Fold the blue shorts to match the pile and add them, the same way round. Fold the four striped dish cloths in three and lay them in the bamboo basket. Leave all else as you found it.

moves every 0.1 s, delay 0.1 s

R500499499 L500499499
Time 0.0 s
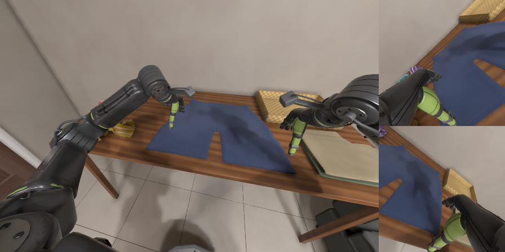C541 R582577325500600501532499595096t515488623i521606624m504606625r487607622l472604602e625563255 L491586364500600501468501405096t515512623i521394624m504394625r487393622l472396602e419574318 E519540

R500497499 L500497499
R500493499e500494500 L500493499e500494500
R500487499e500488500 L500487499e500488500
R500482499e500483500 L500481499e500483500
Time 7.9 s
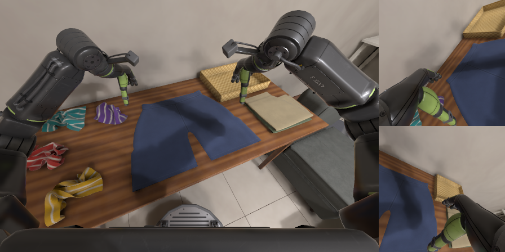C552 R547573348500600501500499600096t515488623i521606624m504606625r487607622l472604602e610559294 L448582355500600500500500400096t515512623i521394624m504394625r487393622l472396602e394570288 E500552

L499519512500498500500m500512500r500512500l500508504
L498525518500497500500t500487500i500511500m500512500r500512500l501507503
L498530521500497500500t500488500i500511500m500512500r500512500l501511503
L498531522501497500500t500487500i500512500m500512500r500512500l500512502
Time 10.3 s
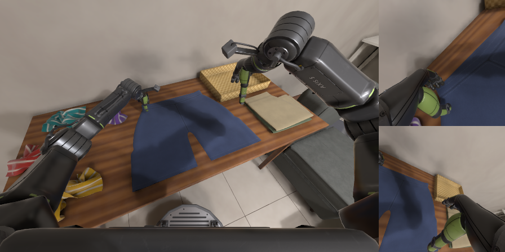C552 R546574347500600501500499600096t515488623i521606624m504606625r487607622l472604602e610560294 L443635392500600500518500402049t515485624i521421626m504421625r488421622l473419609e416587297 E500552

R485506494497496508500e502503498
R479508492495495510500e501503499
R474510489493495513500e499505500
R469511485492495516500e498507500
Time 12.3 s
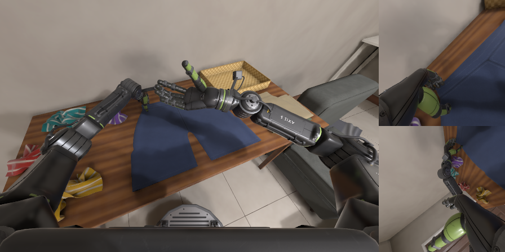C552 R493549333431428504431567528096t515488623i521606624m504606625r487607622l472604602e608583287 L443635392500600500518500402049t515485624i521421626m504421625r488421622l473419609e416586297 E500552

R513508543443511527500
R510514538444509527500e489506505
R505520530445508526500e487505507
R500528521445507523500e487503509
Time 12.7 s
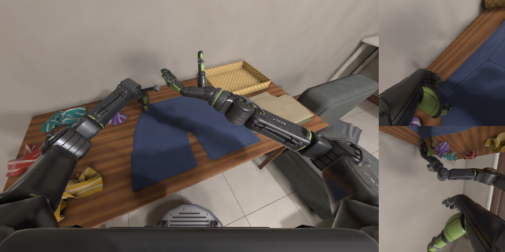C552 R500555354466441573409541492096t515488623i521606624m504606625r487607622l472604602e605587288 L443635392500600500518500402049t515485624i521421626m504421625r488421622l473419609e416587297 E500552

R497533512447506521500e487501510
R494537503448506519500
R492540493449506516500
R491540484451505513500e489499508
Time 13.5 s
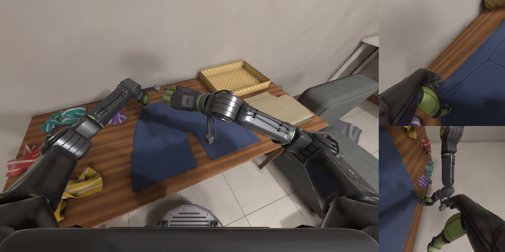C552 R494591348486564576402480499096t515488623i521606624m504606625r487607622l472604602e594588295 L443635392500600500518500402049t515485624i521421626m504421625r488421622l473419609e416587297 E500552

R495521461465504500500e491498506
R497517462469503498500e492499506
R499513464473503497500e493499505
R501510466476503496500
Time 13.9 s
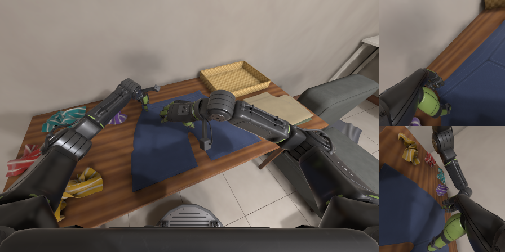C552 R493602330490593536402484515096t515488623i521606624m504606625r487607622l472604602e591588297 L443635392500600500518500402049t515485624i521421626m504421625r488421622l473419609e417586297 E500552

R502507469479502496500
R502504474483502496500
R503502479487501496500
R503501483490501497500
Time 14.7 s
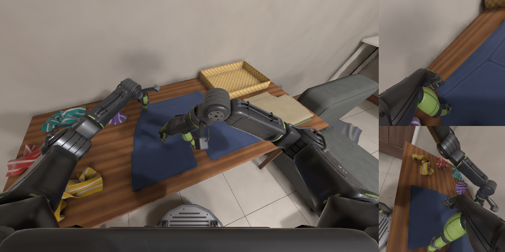C552 R494606313500600500402500522096t515488623i521606624m504606625r487607622l472604602e587588299 L443635392500600500518500402049t515485624i521421626m504421625r488421622l473419609e417587297 E500552

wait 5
R501498498
hold
hold
R500499499t500501500i500499500m500499500r500499500l500499500
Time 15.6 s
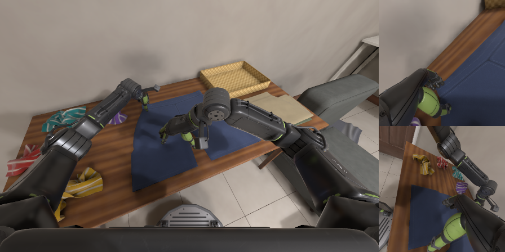C552 R494606313500600500402500522096t515488623i521606624m504606625r487607622l472604602e587587299 L443635392500600500518500402049t515485624i521421626m504421625r488421622l473419609e417587297 E500552

R494500495500498500500t500512501i500488501m500488500r500488500l500491505
R486502491500496500500t500512501i500486501l500492504
R475505484500493500500t500514500i500487500m500488500r500489500
R466509478500491501500t500513500i500488500m500488500r500488500l501489503
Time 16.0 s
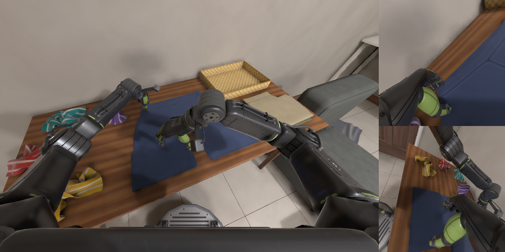C552 R490607310500600500402500518080t515499624i521592625m504595625r488595622l472595607e584588300 L443635392500600500518500402049t515485624i521421626m504421625r488421622l473419609e416587297 E500552

R462514475500489501500t500513500i500488500m500488500r500488500l500487502
R463517475500488500500t500507500i500495500m500489500r500489500l500495501
R465520477501488500500t500505500i500496500m500495500r500495500
R468522478501488501500t500503500i500497500m500499500r500497500l500499499
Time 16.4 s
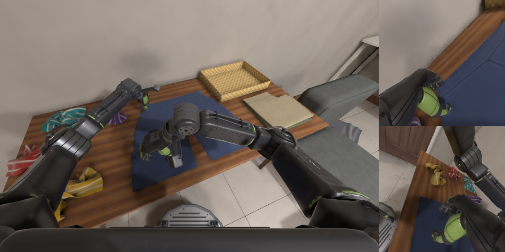C552 R474613300501600500400501501053t515513624i521581625m504581625r488581622l473584610e570591302 L443635392500600500518500402049t515485624i521421626m504421625r488421622l473419609e417587297 E500552

R471524479500488501500t501516498i500490499m500497499
R473526480500489501500t500505500i500497500
R476530482500491501500t500497500i500502500m500499500
R481531485500494501500t499492501
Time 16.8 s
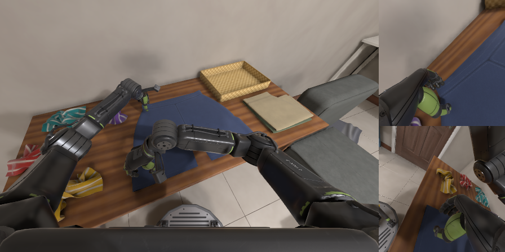C552 R461625292500600500401500484040t516522624i521575625m504578625r488580622l473582609e558596300 L443635392500600500518500402049t515485624i521421626m504421625r488421622l473419609e417587297 E500552

R487525489500496501500i500503500
R493516493500497501500
R497507496
hold
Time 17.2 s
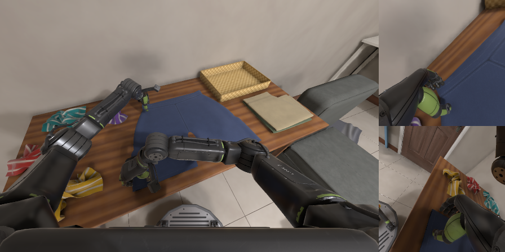C552 R456635288500600500402500478049t515515624i521579625m504579625r488580622l473582609e553600296 L443635392500600500518500402049t515485624i521421626m504421625r488421622l473419609e417587297 E500552

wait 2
R501500500 L500499499
R501501500 L500500500
R501503500 L499502500
R501504500 L499503501501500501500
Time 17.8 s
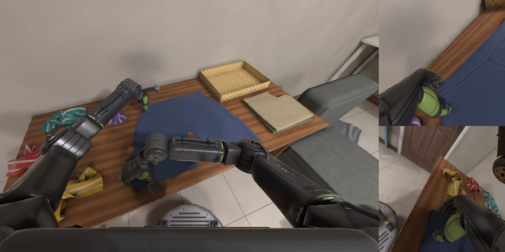C552 R456635288499600500402499479049t515515624i521579625m504579625r488580622l473582609e553601296 L443635393500600500518500402049t515485624i521421626m504421625r488421622l473419609e417587297 E500552

R501504501500500501500 L499504500
R501504501 L499504500501500500500
R501504500 L500504500
R501504500500500501500 L500504500501500500500
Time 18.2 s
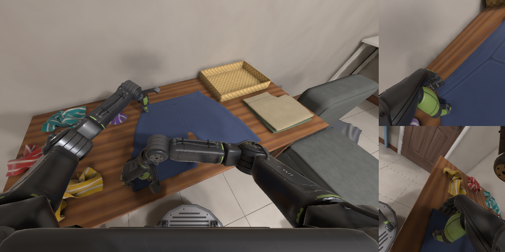C552 R456638289499600500402499478049t515515624i521579625m504579625r488580622l473582609e554602295 L442638393500600501518501402049t515485624i521421626m504421625r488421622l473419609e417587297 E500552

R501505500 L500504499
R501505499 L500504499
R501505499 L501504499
R501504499 L501505499
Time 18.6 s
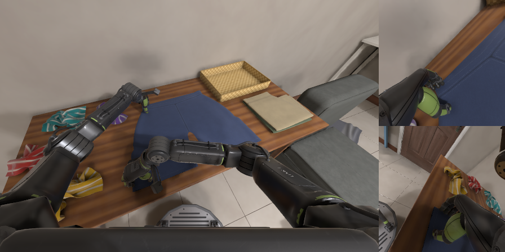C552 R456640289498600500402498478049t515515624i521579625m504579625r488580622l473582609e554603294 L442640393500600502518502402049t515485624i521421626m504421625r488421622l473419609e418588297 E500552

R501504499 L500505499
R500504499 L500503499
R500503499 L501502499
R501501499
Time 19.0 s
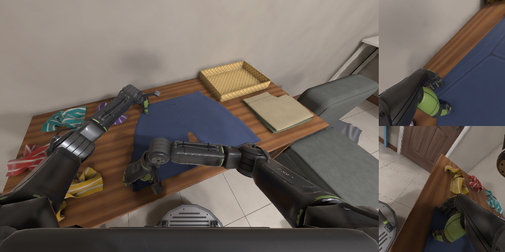C552 R456642289498600499402498479049t515515624i521579625m504579625r488580622l473582609e554603294 L442642393500600502518502402049t515485624i521421626m504421625r488421622l473419609e418589297 E500552

hold
hold
R501499499 L501499499
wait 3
Rt501500500
hold
R501500500
R501501500 L501500499
R501501499 L501501499
R501502499t500499500 L501502499i500500499
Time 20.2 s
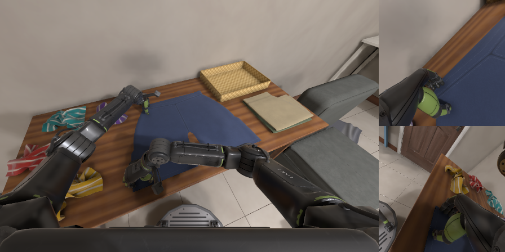C552 R456643289498600500402498478049t515515624i521579625m504579625r488580622l473582609e554604294 L442643394500600502518502402049t515485624i521421626m504421625r488421622l473419609e419589297 E500552

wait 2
R501502499 L501502499
hold
L501503499i500500501
hold
R501503500 Lt501499500i500499501
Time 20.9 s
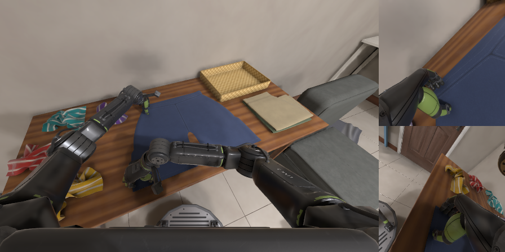C552 R455643290498600500402498478049t515515624i521579625m504579625r488580622l473582609e554604294 L442643394500600502518502402049t515486624i521422625m504422625r488421622l473419609e419589297 E500552

Lm500499500
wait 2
Rt500500501
R501502499500500499500 Lt501498501
L501502499m500499501
Rt501500500
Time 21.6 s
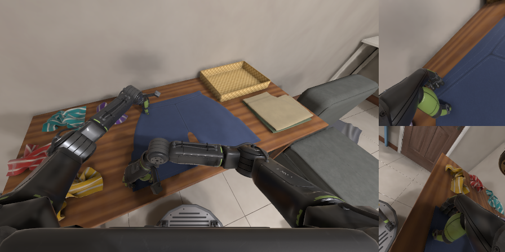C552 R455643290500600500402500478049t515515625i521579625m504579625r488580622l473582609e553603294 L442643394500600502518502402049t515486625i521422626m504421625r488421622l473419609e419589297 E500552

R501502500500501500500 Lt501498500
Rt501501500
hold
R502502499 Lt501498499
Li501498499
hold
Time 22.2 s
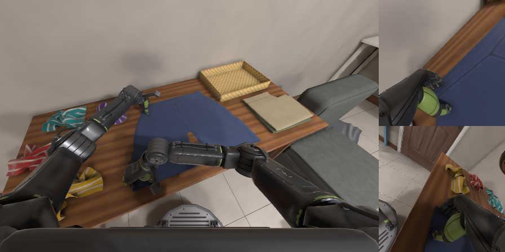C552 R455643290500600500402500479049t515515625i521579625m504579625r488580622l473582609e553603294 L442643394500600502518502402049t515485624i521422626m504421625r488421622l473419609e419589297 E500552

hold
Rt500504499i500497500m500497500r500496500l500496500 Lt501495500i500502500m500503500r500504500l500504500
Rt500505499i500495500m500495500r500495500l500495500 Lt500495500i499504501m500505500r500505500l500505500
R501503499t500505500i500495500r500495500l500495500 Li499504501m500505500r500505500l500505500
Ri500495500m500496500r500495500l500495500 Lt500495500i500505500m500505500r500505500l500505500
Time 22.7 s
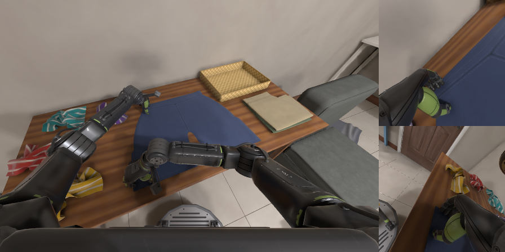C552 R455643290500600500402500479045t515517624i521576625m504576625r488576622l473578609e553603294 L442643394500600502518502402046t515484624i521422625m504423625r488424622l473423609e419589297 E500552

Rt501504500i500495500m500496500r500495500l500495500 L500503498i500505500m500505500r500505500l500505500
Rt501505500i500495500m500496500r500495500l500495500 Lt500495500i500505500m500505500r500505500l500505500
Ri500495500m500496500r500495500l500495500 Lt501500500i500505500m500505500r500505500l500505500
R501502500t501506500i500495500m500496500r500495500l500495500 Li500506500m500505500r500505500l500505500
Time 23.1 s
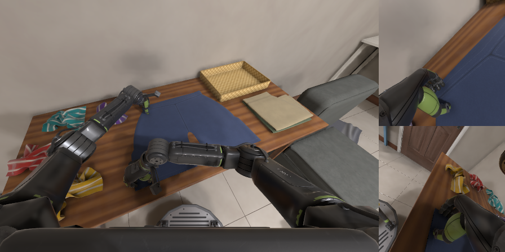C552 R455643290500600500402500479039t514517624i521570625m504572625r488570622l473572609e553603294 L442643394500600503518503402039t515482624i521427626m504429625r488430622l473429609e419589297 E500552

Ri500495500m500496500r500495500l500495500 Li500506500m500505500r500505500l500505500
Rt500507500i500495500m500496500r500495500l500495500 Lt500499500i500506500m500505500r500505500l500505500
Rt500507500i500495500m500496500r500494500l500495500 Li500506500m500505500r500505500l500505500
Rt500508499i500495500m500496500r500494500l500495500 Li500507500m500505500r500505500l500505500
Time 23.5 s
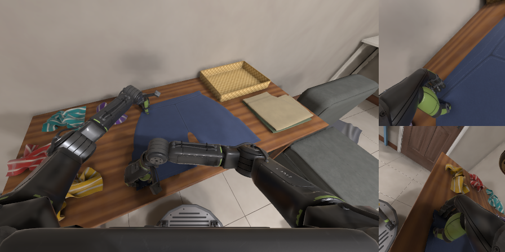C552 R455643290500600500402500479031t515520625i521564625m504567625r488564622l472565609e553603294 L442643394500600503518503402035t515484624i521433626m504435625r488437622l473435609e419589297 E500552

Rt501508499i500495500m500496500r500494500l500495500 Li500507500m500505500r500505500l500505500
Rt501508500i500495500m500496501r500494500l500495500 Li500507499m500505500r500505500l500505500
Ri500494500m500496500r500494500l500495500 Li500508499m500505500r500506500l500505500
Rt501502500i500494500m500495500r500494500l500495500 Li500507499m500505500r500506500l500505500
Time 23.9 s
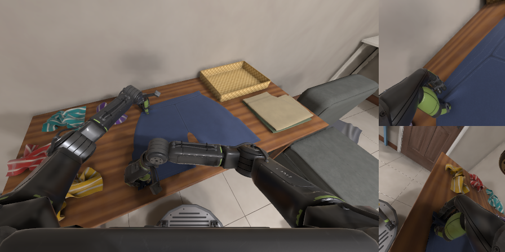C552 R455643290500600500402500479020t514525625i521558626m504562625r488556622l472559609e553603294 L442643394500600503518503402028t515483625i521440626m504441625r488443622l472442609e419589297 E500552

Ri500494500m500495500r500494500l500495500 Li500506500m500505500r500506500l500505500
Ri500493499m500495500r500495499l500495500 Li500506500m500505500r500506500l500505500
Ri500493498m500495500l500495500 L500503498i500506499m500505500l500504500
Rm500494500 Li500507498m500505500
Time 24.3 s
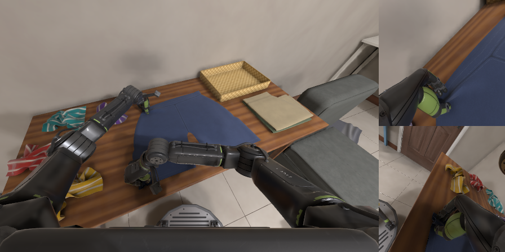C552 R455643290500600500402500479014t514525625i521551626m504556626r487549622l472552609e553603294 L442643394500600503518503402021t515483625i521446626m504448625r487451622l472448609e419589297 E500552

Ri500497499m500495500r500499500 Lt500495500i500504499m500502500
Rm500494499 Lt501478496i499507497m500502498
Rt502519496i499493497m500496498 Lt503461489i498515493m501507496
R502503499500500500500t504536487i498484492m501493495 Lt506450478i497522488m501512494
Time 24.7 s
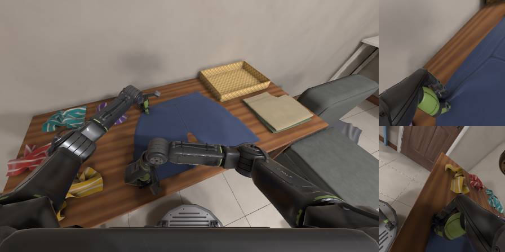C552 R455643290500600500402500479010t514524625i521549625m504550626r487547621l472549609e553603294 L442643394500600502518502402012t515479624i521453624m504452624r488453622l472451609e419589297 E500552

Rt507548476i497477487m501489493 Li497520488
Ri497477487 Lt505458478i498522487m501510495
Lt505457477
Rt508543477m498488494 Lt505456477
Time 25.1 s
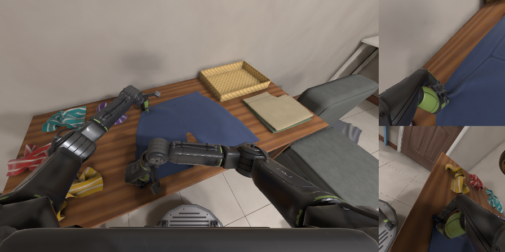C552 R455643290500600500402500479000t513533623i521547624m507549624r487547622l472549609e553603294 L442643394500600502518502402000t516470624i521455624m505457623r488453622l472451609e419589297 E500552

R501503498
Rt508543476i496476486m499486493
Rt509544476 Li497522487
hold
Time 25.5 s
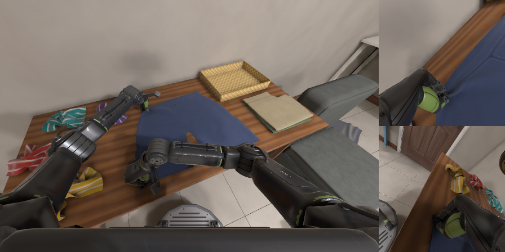C552 R455643290499600500402500479000t512533623i521547625m503549625r487547622l472549609e553603294 L442643394500600502518502402000t516469624i521455624m504457623r488453622l472451609e419589297 E500552

hold
Rm502485492 L500503499t505456476
hold
L500502499
R501502499
hold
R502503499
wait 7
R503499500 L500501499
R505495501 L501499499
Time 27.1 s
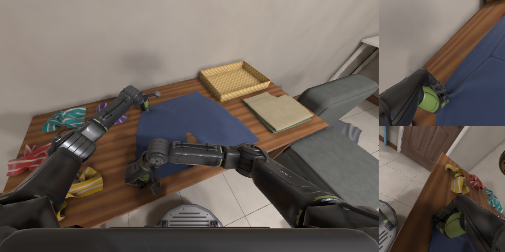C552 R455643290499600500402500479000t512533624i522547625m503549625r487547622l472549609e553603294 L442643394500600502518502402000t516469624i521455624m504457623r488453622l472451609e419589297 E500552

R508487502 L502496499
R511479503 L503492498
R513476504 L504489498500500501500
R513475504 L505487498
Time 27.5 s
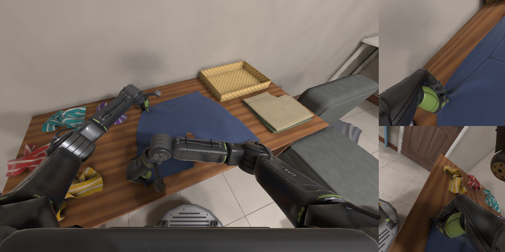C552 R459637291500600500402500479000t512533624i522547625m503549626r487548622l472549609e556601295 L443641393500600502518502402000t516468624i521454624m504457623r488453622l472451609e419589297 E500552

R513474504 L505488498499500500500
R514474505 L505488499
R514475505 L505488499
R514476505499499501500 L506488499
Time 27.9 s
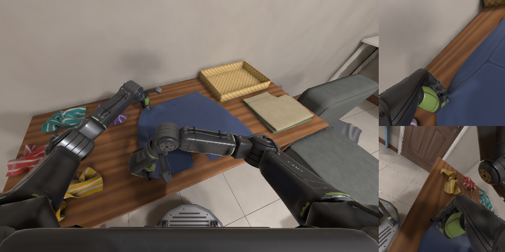C552 R465626293500600500402500479000t512533624i522547625m503549626r487548622l472549609e560597299 L445637393499600501518501402000t516468624i521454624m504457623r488453622l472451609e418588297 E500552

R514475505 L505489498
R514474505499500502500 L506490499
R514475505499500502500 L506490499t505457477
R514476505499500502500 L507490499
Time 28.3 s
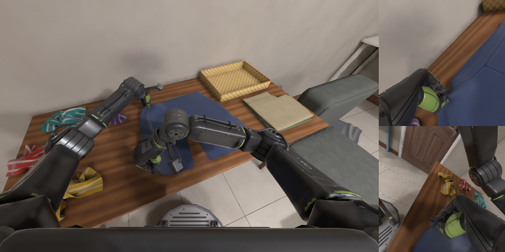C552 R470616295497600499402497479000t512533624i522547625m503549626r487548622l472549609e565593301 L446633393499600501518501402000t516468624i521454624m504457623r488453622l472451609e418587298 E500552

R515476506499500503500 L506490499
R516477506499500503500 L506490500
R517478506499500502500t509544476 L506490500t505457476
R518479506499500502500 L506491500
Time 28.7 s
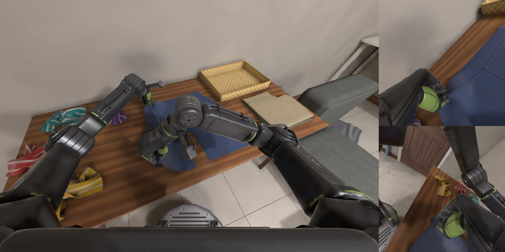C552 R476606298493600497403493479000t512533624i522547625m503550626r487548622l472549609e571590302 L449629393499600501518501402000t516468624i521454624m504457623r488453622l472451609e419586299 E500552

R519479506499500502500 L506492500
R520480507499500502500 L506492500
R520481507498500502500 L506492500
R519483507498500502500 L505492500
